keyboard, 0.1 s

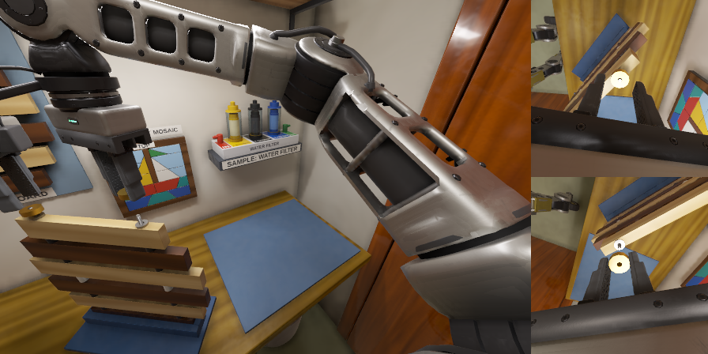R -212 151 238, 0 100 0, -93 0 37, 26. L -415 177 256, 0 100 -1, -41 0 91, 39. Base. Head -32 29. Camera 580, 0 48 88, 100 0 0

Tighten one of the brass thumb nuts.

R> x26
